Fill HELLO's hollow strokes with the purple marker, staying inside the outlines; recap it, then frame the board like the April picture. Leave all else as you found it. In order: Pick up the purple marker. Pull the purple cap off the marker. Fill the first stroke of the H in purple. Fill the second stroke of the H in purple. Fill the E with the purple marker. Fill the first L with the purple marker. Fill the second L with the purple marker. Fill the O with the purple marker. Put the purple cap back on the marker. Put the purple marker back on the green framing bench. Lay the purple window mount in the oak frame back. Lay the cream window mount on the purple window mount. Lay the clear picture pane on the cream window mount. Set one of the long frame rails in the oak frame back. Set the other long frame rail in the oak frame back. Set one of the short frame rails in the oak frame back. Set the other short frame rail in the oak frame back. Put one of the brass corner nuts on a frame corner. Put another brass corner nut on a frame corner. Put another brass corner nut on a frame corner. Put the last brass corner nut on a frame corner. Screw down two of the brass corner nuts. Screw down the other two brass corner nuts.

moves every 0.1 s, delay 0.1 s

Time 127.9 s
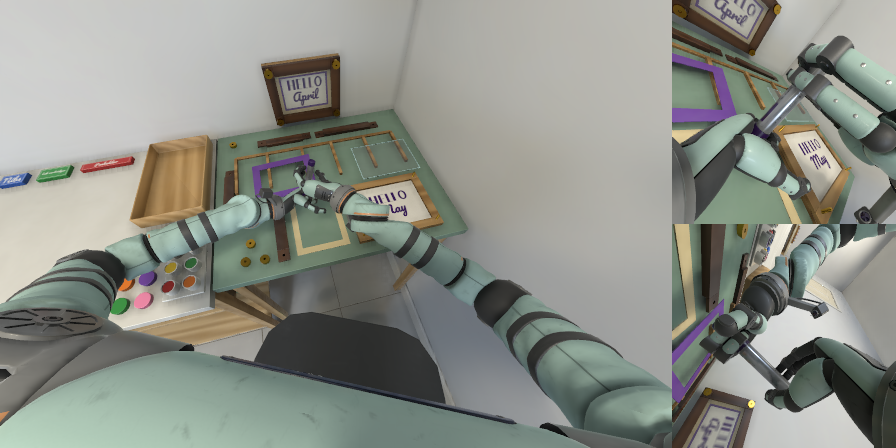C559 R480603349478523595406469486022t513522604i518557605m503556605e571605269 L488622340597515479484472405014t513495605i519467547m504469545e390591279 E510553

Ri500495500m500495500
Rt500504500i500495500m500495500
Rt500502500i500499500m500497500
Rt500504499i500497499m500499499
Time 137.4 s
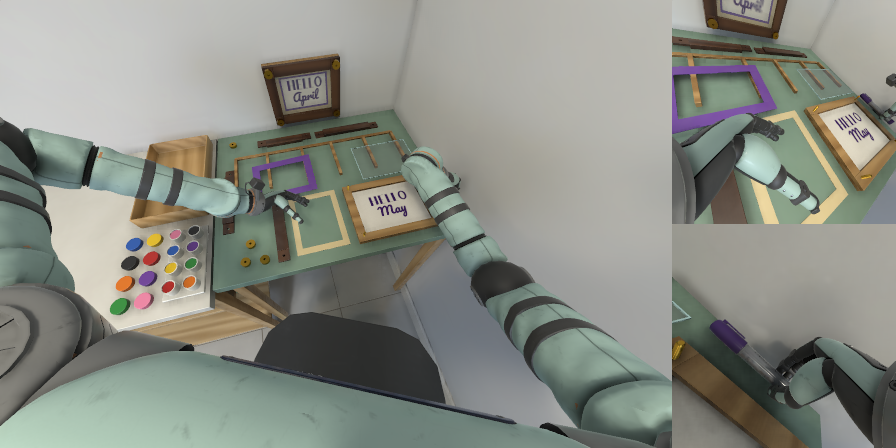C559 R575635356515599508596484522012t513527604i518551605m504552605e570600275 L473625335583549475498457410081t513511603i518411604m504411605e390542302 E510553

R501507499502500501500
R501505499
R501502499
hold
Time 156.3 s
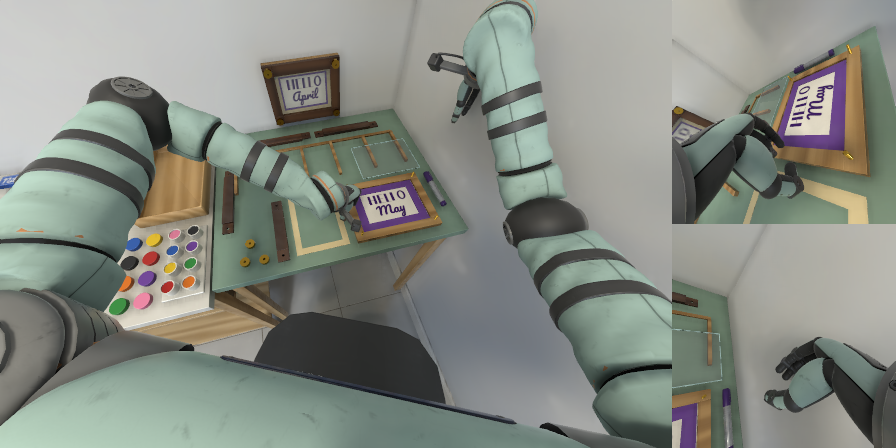C559 R567579370500600500559500581026t513520604i518558605m504558605e575574291 L501625335504600502442504419015t514480590i514441591m505463563e421544319 E510553

L473499499501518500500
L474498499501518500500
L474499499500517500500
L474499499500517500500
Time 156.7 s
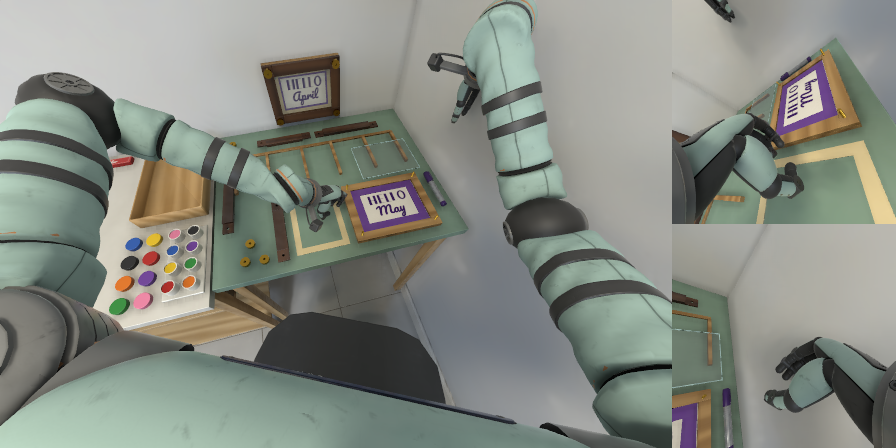C559 R567579371500600500559500581026t513520604i518558605m504558605e575574291 L491625335504600502424505435015t514480590i514441591m505463563e409539314 E510553

L474498500501517500500
L474498500501517500500
L474499499500517500500
L475502499500517500500
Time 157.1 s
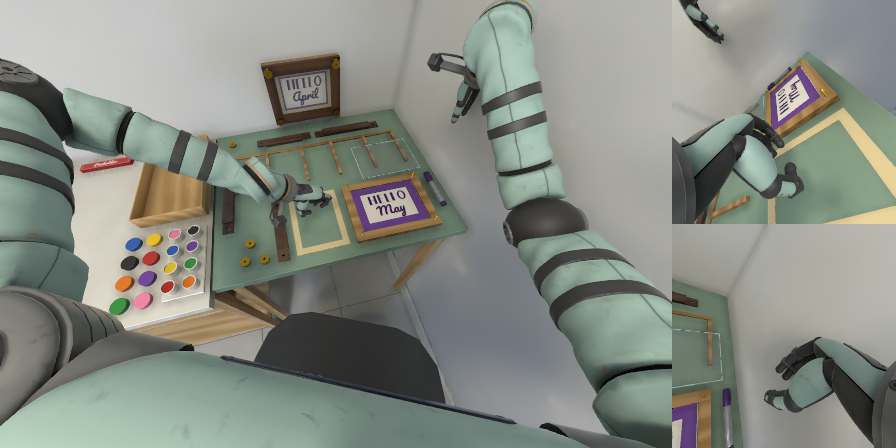C559 R567579371500600500559500581026t513520604i518558605m504558605e575574291 L478625335505600502409506460015t514480590i514441591m505463563e403532310 E510553

L477506499500516500500
L484514499500511500500
L493520499500505500500
L497517498500502500500
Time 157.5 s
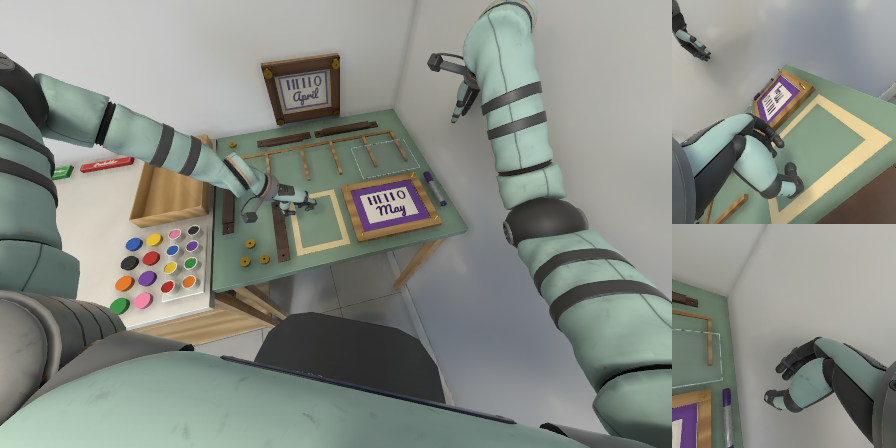C559 R567579371500600500559500581026t513520604i518558605m504558605e575574291 L470630335506600502403507475015t514480590i514441591m505463563e402533310 E510553

L499509498500501500500
L500503499
hold
hold
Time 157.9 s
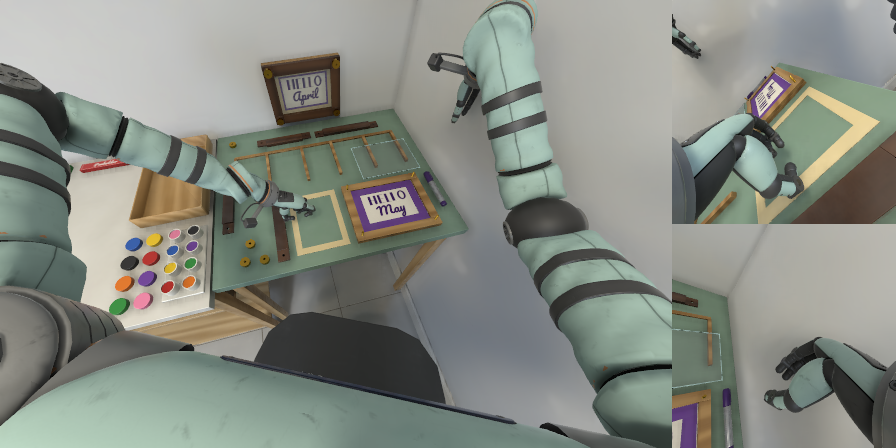C559 R567579370500600500559500581026t513520604i518558605m504558605e575574291 L470634335506600502403507477015t514480590i514441591m505463563e402535311 E510553

L501499498
hold
hold
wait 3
L502498499
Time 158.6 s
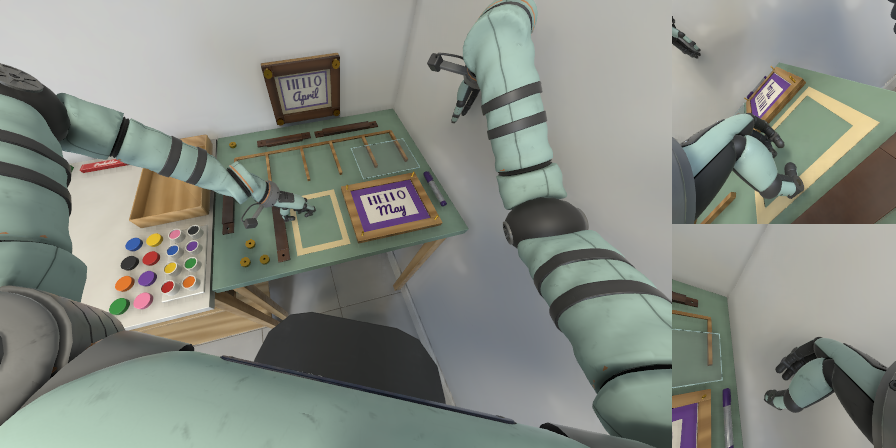C559 R567579371500600500559500581026t513520604i518558605m504558605e575574291 L470634335506600502403507476015t514480590i514441591m505463563e402536311 E510553

hold
hold
hold
L502508499
L503516498
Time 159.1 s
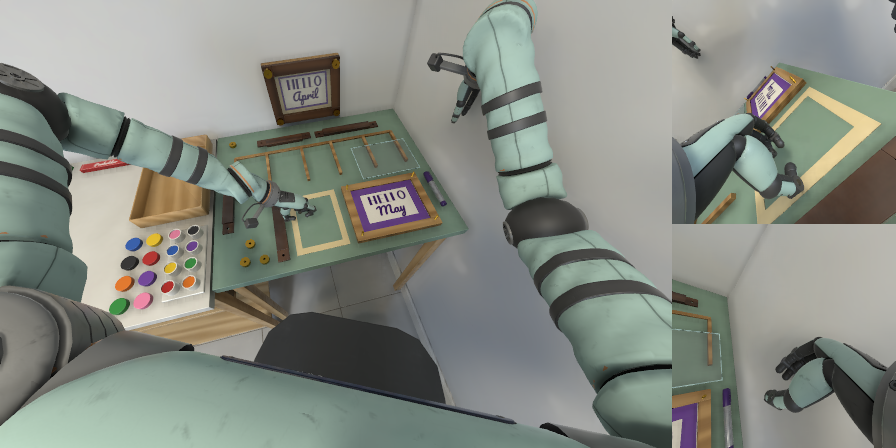C559 R567579371500600500559500581026t513520604i518558605m504558605e575574291 L471635335506600502403507476015t514480590i514441591m505463563e403537311 E510553

L500514498
L497508498
L494503498
L492499497
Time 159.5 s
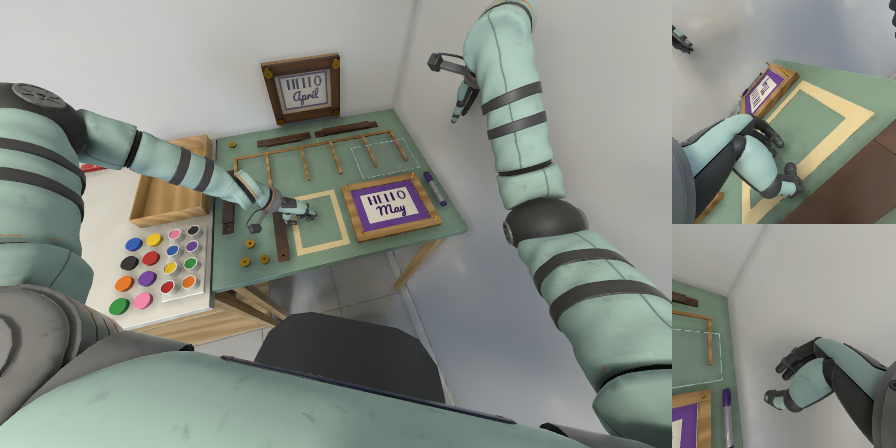C559 R567579370500600500559500581026t513520604i518558605m504558605e575574291 L470641334506600501403507477015t514480590i514441591m505463563e402542311 E510553

L491498496
L491499497
L495499498
hold
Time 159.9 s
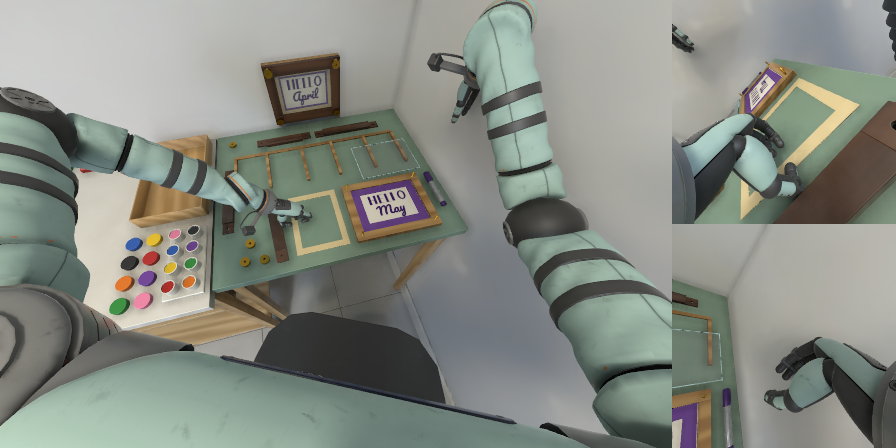C559 R567579371500600500559500581026t513520604i518558605m504558605e575574291 L466641334506600502403507476015t514480590i514441591m505463563e399541309 E510553

L500498499
hold
hold
L500500499
L500501499
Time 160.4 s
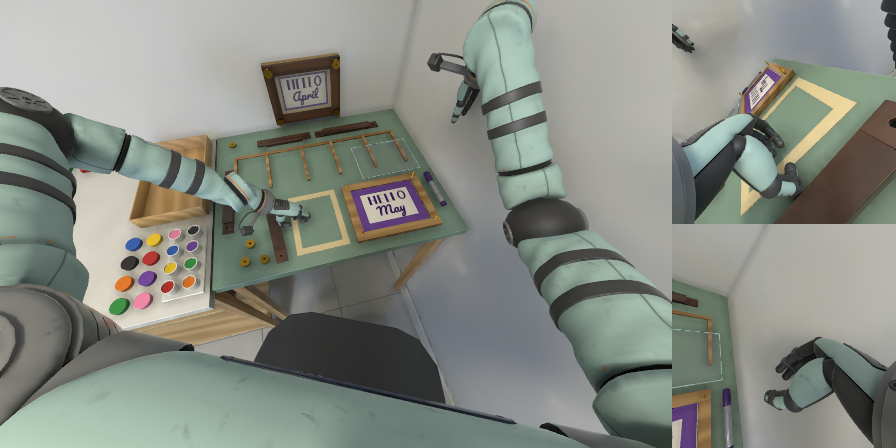C559 R567579371500600500559500581026t513520604i518558605m504558605e575574291 L466641334506600502403507476015t514480590i514441591m505463563e399541309 E510553

L500501499
L500501499
hold
hold
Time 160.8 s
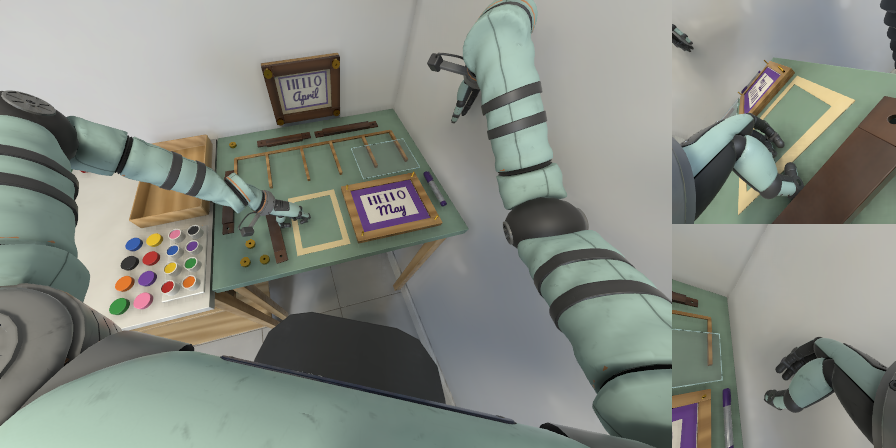C559 R567579371500600500559500581026t513520604i518558605m504558605e575574291 L466642334506600502403507476015t514479590i514441591m505463563e399542309 E510553

hold
L500500499
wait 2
Lt500498501i500503500
L501499499t501496501i501505500
hold
Lt501497500i501505500
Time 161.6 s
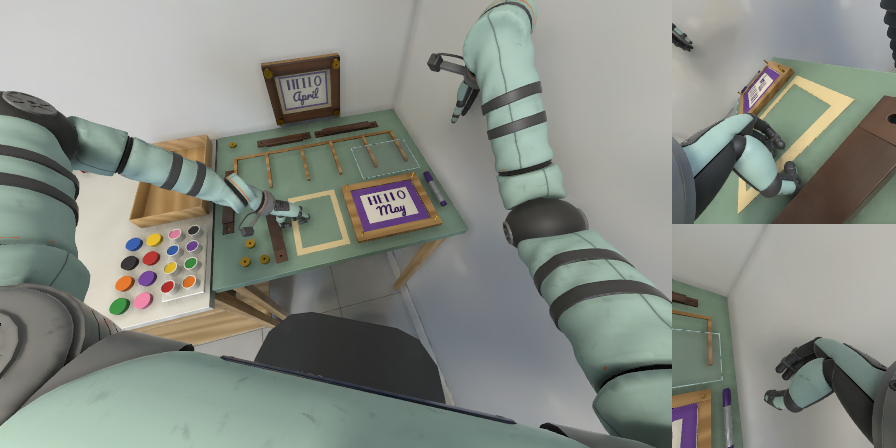C559 R567579371500600500559500581026t513520604i518558605m504558605e575574292 L466642334506600502403506476010t514477590i515445591m505463563e400542309 E510553

Lt500498500i500505500
Lt500498500
Lt500498500
Lt500501500m500500499
Li500502499m500500498
Lt500499500i500503499m500500497
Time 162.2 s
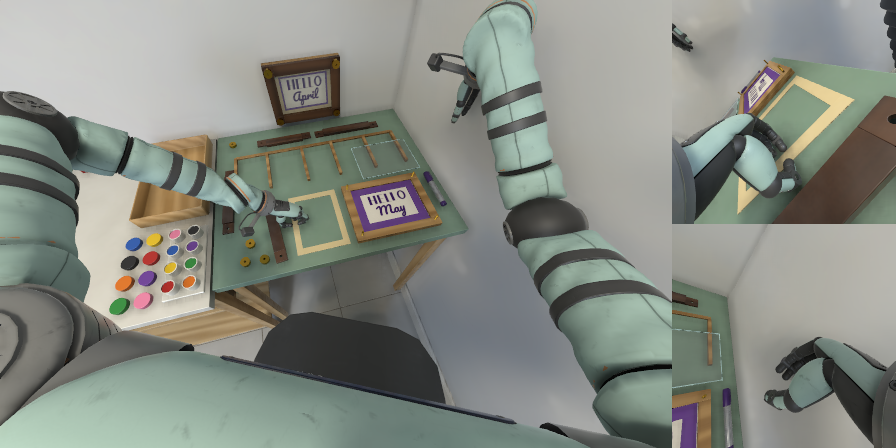C559 R567579371500600500559500581026t513520604i518558605m504558605e575574291 L466642334506600502403507476006t514475590i515450592m505463561e399543309 E510553

hold
Lm500500498
hold
Lm500500499
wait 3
L500498499
L500497499
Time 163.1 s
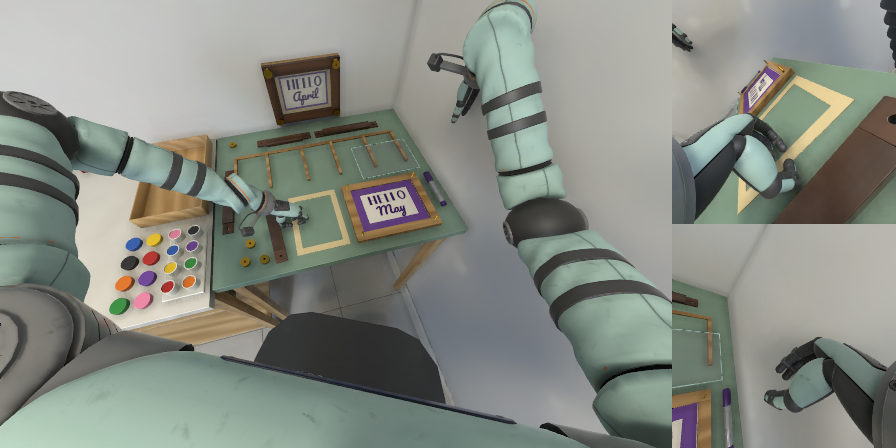C559 R567579371500600500559500581026t513520604i518558605m504558605e575574291 L466642334506600502403506476006t514475590i515450592m505463559e399542309 E510553

L501496499
L501495499
L500493499
L500491498
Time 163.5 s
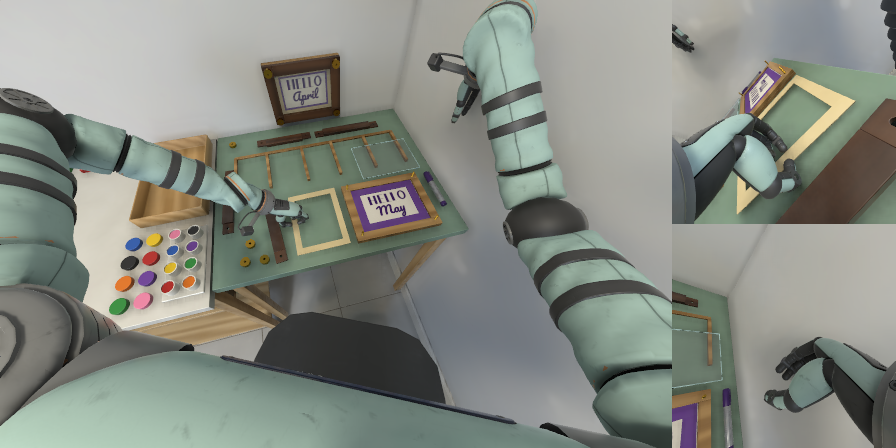C559 R567579371500600500559500581026t513520604i518558605m504558605e575574291 L466640334506600502403507476006t514475591i515450592m505463559e399541309 E510553

L501489498
L501487499
L501484500
L500481499
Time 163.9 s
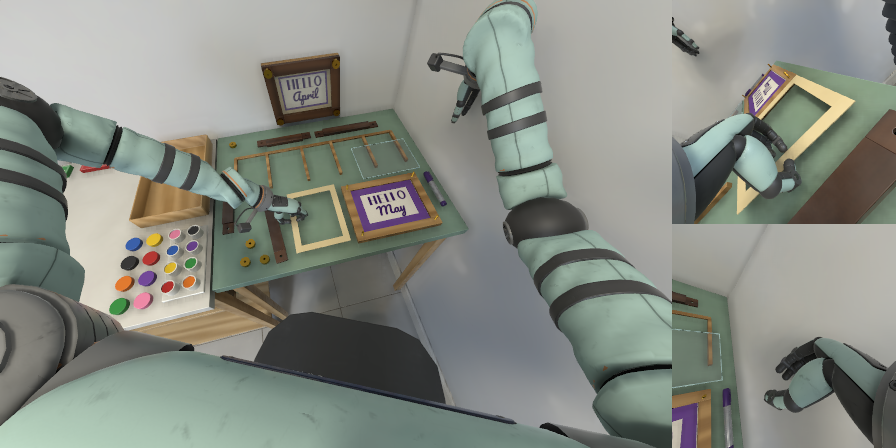C559 R567579371500600500559500581026t513520604i518558605m504558605e575574291 L466634334506600502403507476006t514475591i515450592m505463559e399536309 E510553

L500479499
L501482498
L501487499
L500492499
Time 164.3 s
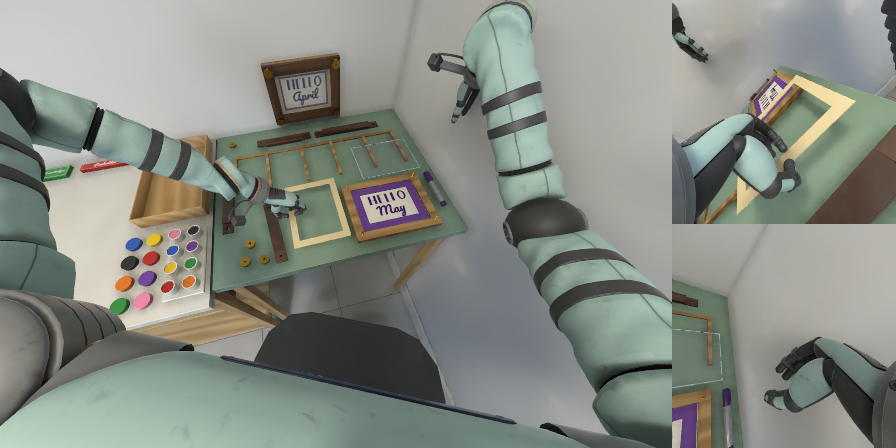C559 R567579371500600500559500581026t513520604i518558605m504558605e575574291 L466628334506600502403507476006t514475591i515450592m505463559e400529308 E510553

hold
hold
hold
hold
L514494499500493500500
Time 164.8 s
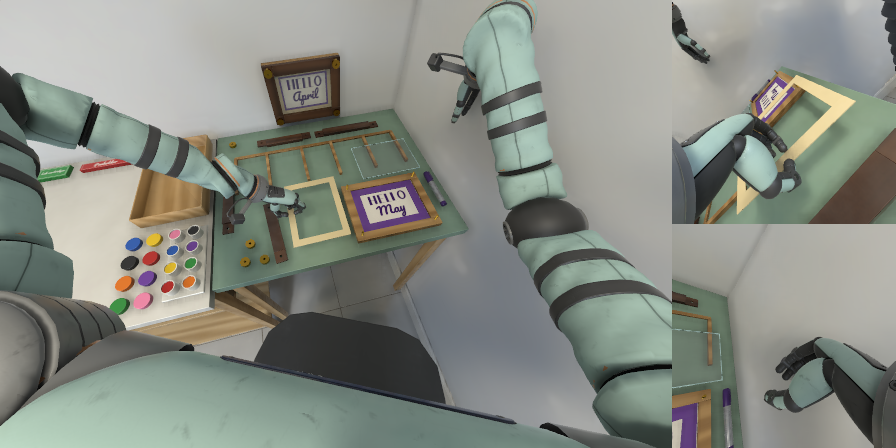C559 R567579371500600500559500581026t513520604i518558605m504558605e575574291 L466628334506600502403507476006t514475591i515450592m505463559e400528308 E510553

L527491498500485500500
L531491498500481500500e504516505
L531492498500481500500e507518507
L531494498500482499500e508521508
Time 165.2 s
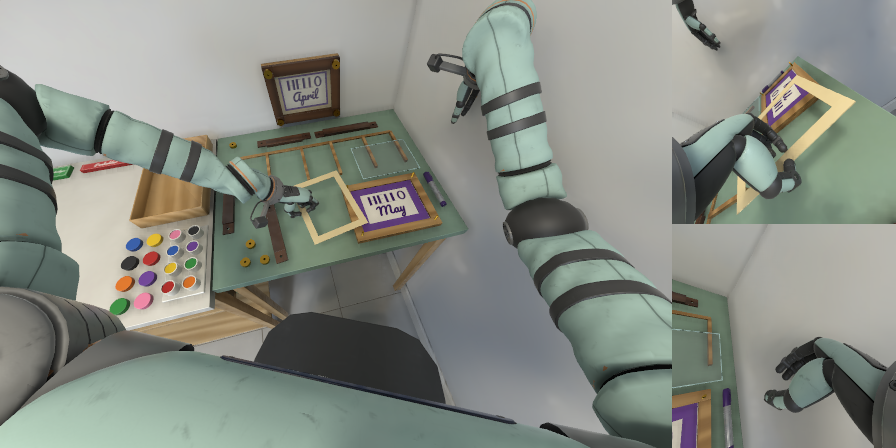C559 R567580371500600500559500581026t513520604i518558605m504558605e575574292 L480625334505600503414506450006t514475591i515450592m505463559e401534310 E510553

L531497498500482499500e514523511
L531498499500481500500e521521513
L531498499501481500500e526519514
L531498498501482500500
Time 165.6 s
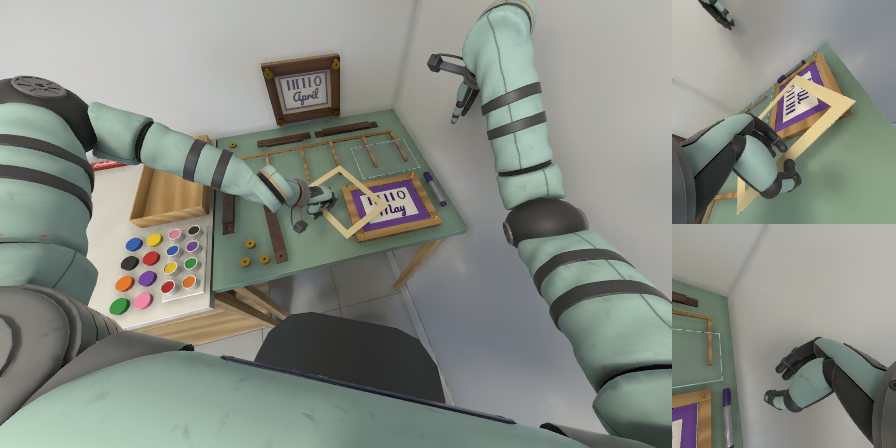C559 R567580371500600500559500581026t513520604i518558605m504558605e575574291 L493624333505600504432506427006t514475591i515450592m505463559e409543315 E510553

L530499498500482499500
L530498499501481499500
L530498499501481500500
L530498498500482500500e543510508
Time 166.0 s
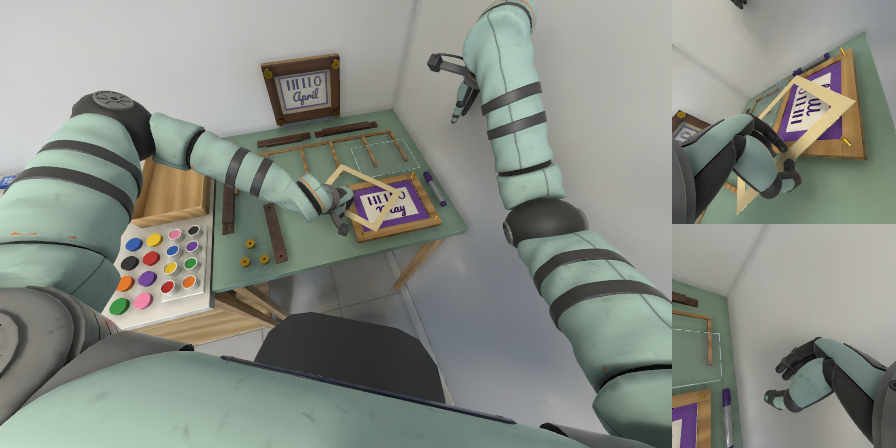C559 R567579371500600500559500581026t513520604i518558605m504558605e575574291 L505624333504600505452506413006t514475591i515450592m505463559e424550320 E510553

L531498498500482500500
L531498498501481500500
L530499499501481500500
L530499499500482500500
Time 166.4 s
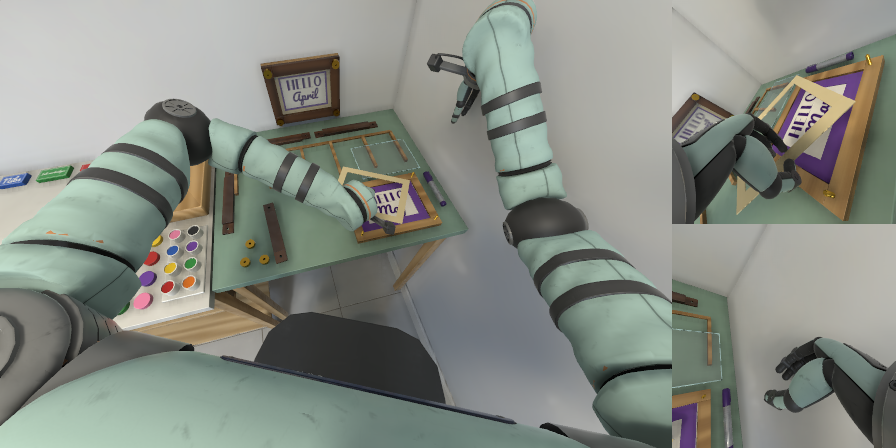C559 R567579371500600500559500581026t513520604i518558605m504558605e575574291 L518624333503600505478506403006t514475591i515450592m505463559e444554321 E510553

L530499498500482500500
L530501498501482499500
L529505499501482499500e543508488
L526506499500484500500
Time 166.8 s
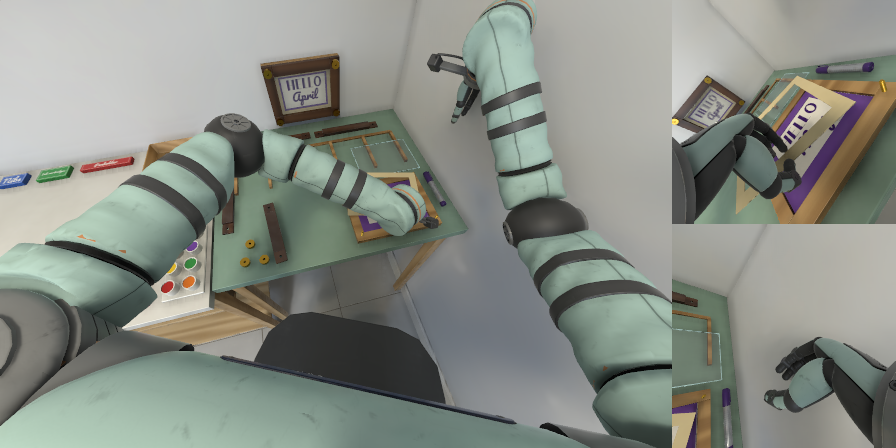C559 R567579371500600500559500581026t513520604i518558605m504558605e575574291 L533626333501600506509506401006t514475591i515450592m505463559e463557317 E510553

L522506499500486500500
L515504498501490499500
L509501498501494499500
hold
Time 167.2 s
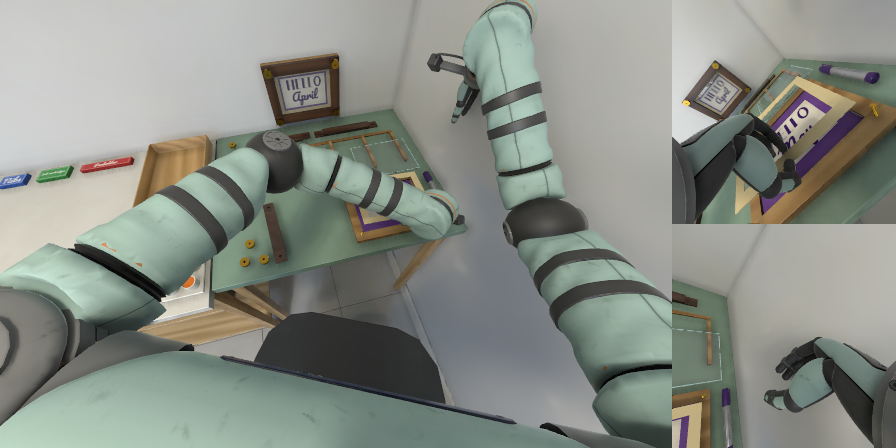C559 R567579371499600500559500581026t513520604i518558605m504558605e575574291 L539628332501600506522506403006t514475591i515450592m505463559e473560312 E510553

L500499499
hold
hold
hold
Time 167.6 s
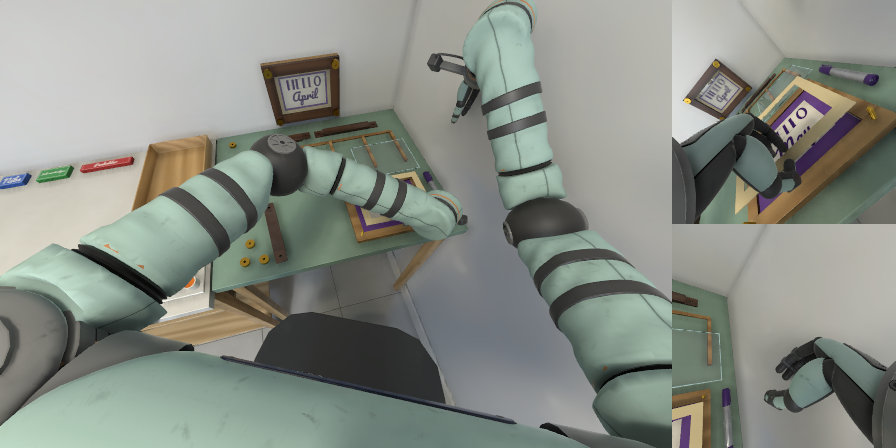C559 R567579371500600500559500581026t513520604i518558605m504558605e575574291 L539628332501600506522506403006t514475591i515450592m505463559e474561312 E510553

hold
hold
L498498500
hold
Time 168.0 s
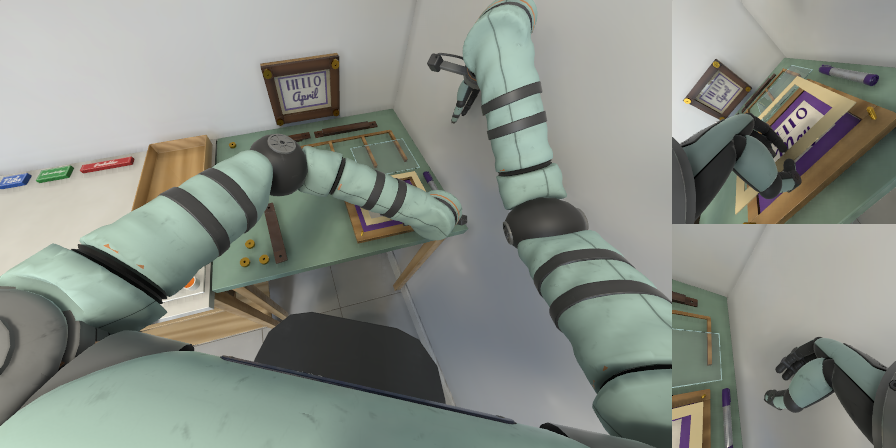C559 R567579371500600500559500581026t513520604i518558605m504558605e575574291 L539628333501600506522506403006t514475591i515450592m505463559e474560312 E510553

hold
hold
L499507499499500498500
L498515500498500497500
L498516500497500497500
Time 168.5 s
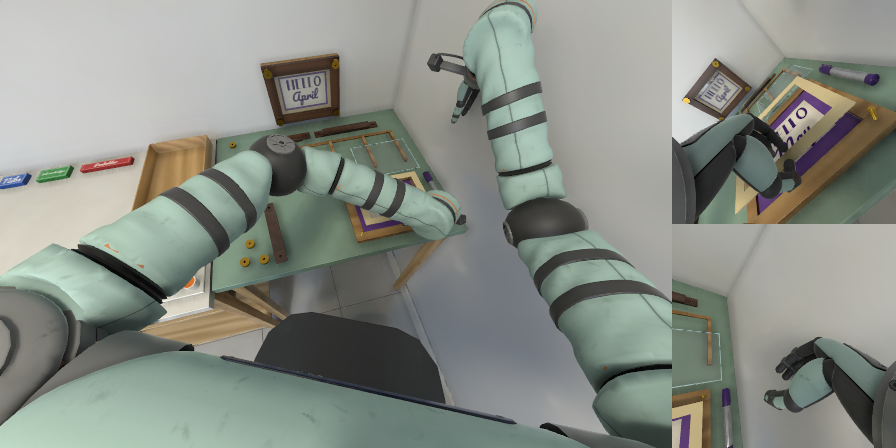C559 R567579371499600500559500581026t513520604i518558605m504558605e575574291 L539632333503600505522504403006t514475591i515450592m505463559e473563312 E510553

L499514500498500497500
L498509500499500497500
L497504500
L495501500
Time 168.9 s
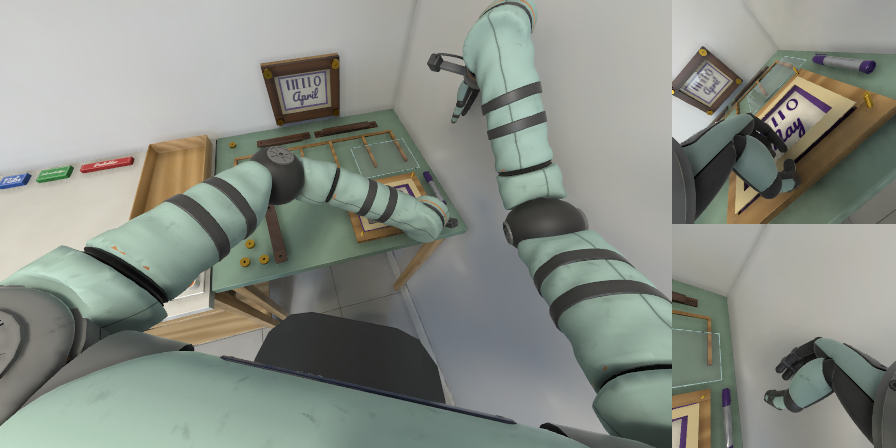C559 R567579371500600500559500581026t513520604i518558605m504558605e575574291 L539637333506600502523501403006t514475591i515450592m505463559e471566311 E510553

L495500501
L497500501499500501500
L499500500498500503500t500498499
hold
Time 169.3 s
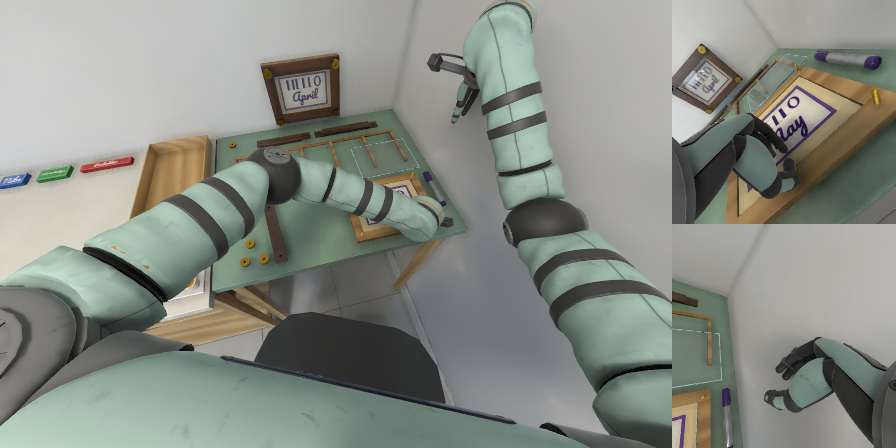C559 R567579371500600500559500581026t513520604i518558605m504558605e575574291 L538638334505600501523500403004t514474590i515452591m505463559e471566311 E510553

Lt501500500i500499500m500500504
Lt500499500i500501500m500500502
Lm500500501
Lt500499500i500501500m500500499
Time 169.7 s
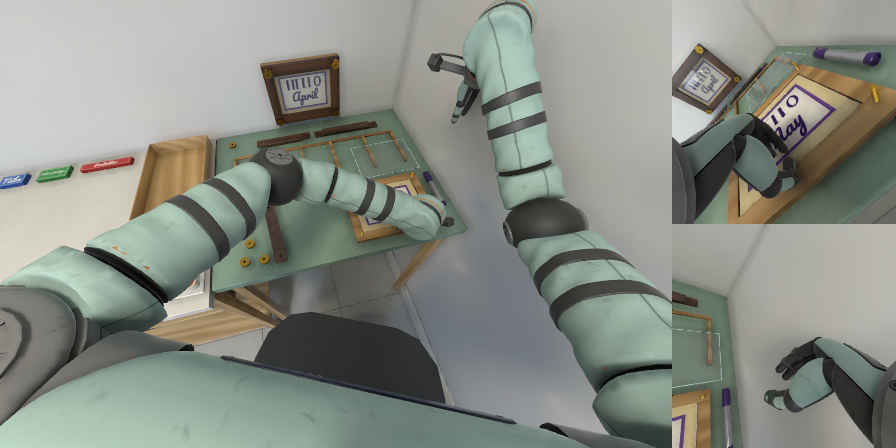C559 R567579371500600500559500581026t513520604i518558605m504558605e575574291 L538638334504600500523500403002t515473590i515452591m506464561e472566311 E510553

Lt500501500i500498500
Lt500504501i499493501m500500501
Lt500506501i499491501m500500502
Li499492500
hold
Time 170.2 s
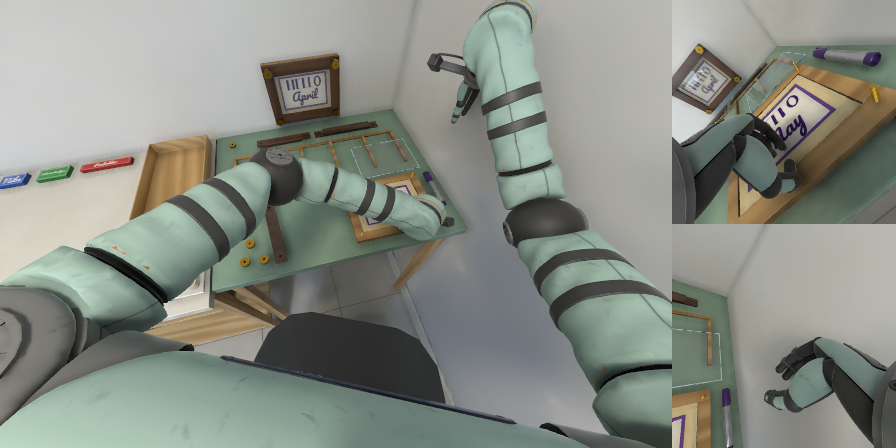C559 R567579371500600500559500581026t513520604i518558605m504558605e575574291 L538638334504600500523500403012t515478591i514443592m506464562e471566311 E510553

hold
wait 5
L498498500
L498498501
L499496501
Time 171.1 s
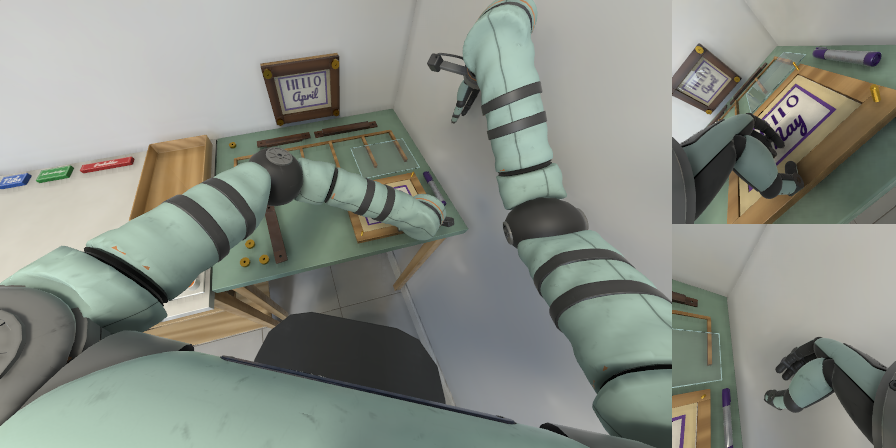C559 R567579371500600500559500581026t513520604i518558605m504558605e575574291 L537638334504600500523500403013t515478591i514442591m506464562e471566311 E510553

L499492500
L499487499
L499483499
L499487499
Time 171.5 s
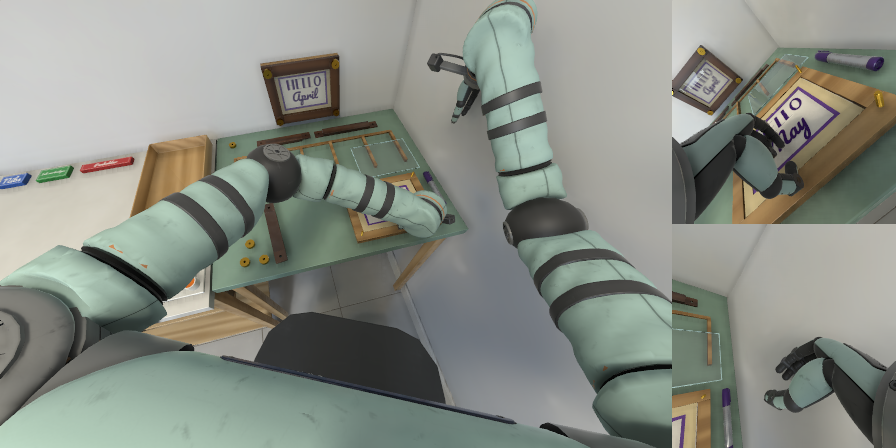C559 R567579371500600500559500581026t513520604i518558605m504558605e575574291 L538634334504600500522500403013t515478591i514442591m506464562e470564312 E510553

L499494499
L499497499
hold
hold
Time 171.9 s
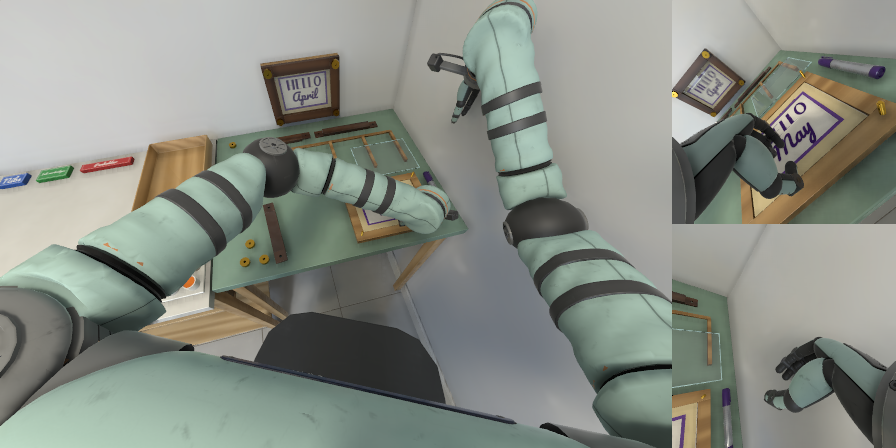C559 R567579371500600500559500581026t513520604i518558605m504558605e575574291 L537632334504600500523500403013t515478591i514442591m506464562e470563313 E510553

R488512484500492500500e506516490 L496486507501504500500
R477527470500485499500e509534479 L493476516501509500500
R473531464500482499500 L490481524501514501500
R473531464499481500500 L487491529501517501500
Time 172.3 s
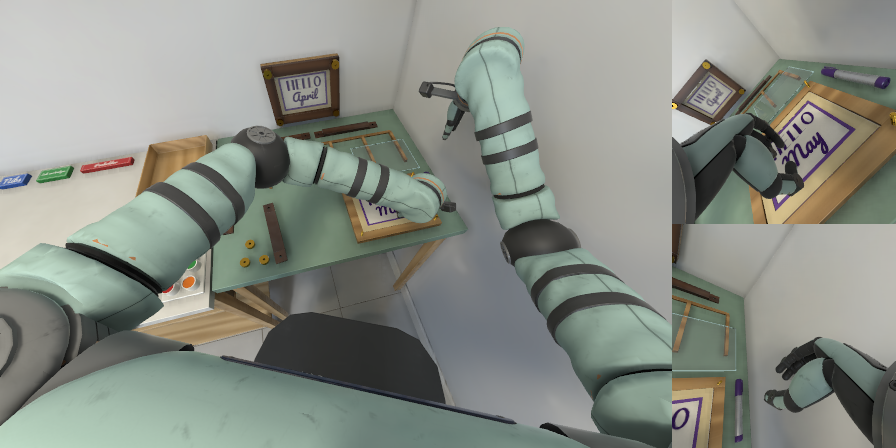C559 R560589361501600501544499590026t513520604i518558605m504558605e577586284 L535626341503600501510501401013t515478591i514442591m506464562e464559316 E510553

R474531465499482500500 L486496532502518500500e475495508
R481522476499488501500 L487497531502517500500
R491508489499495501500 L492497519501511500500
L496498506
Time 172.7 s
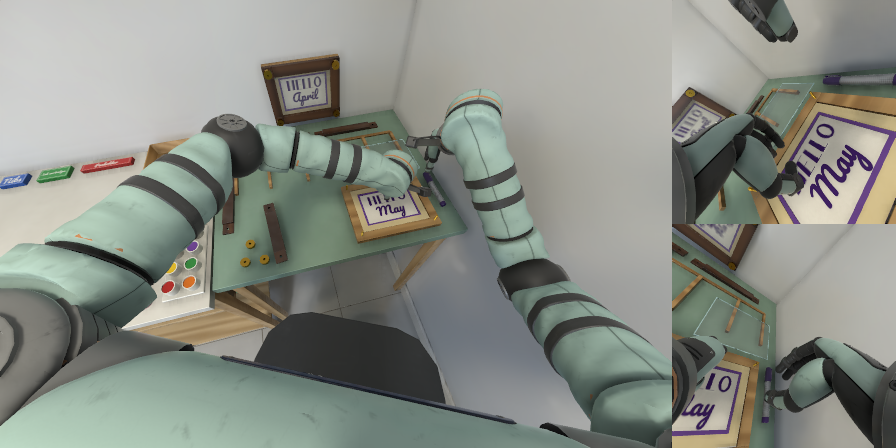C559 R552599351500600500527500596026t513520604i518558605m504558605e580596276 L531625353503600502487503401013t515478591i514442591m506464562e456557319 E510553

hold
hold
hold
hold
R499498499
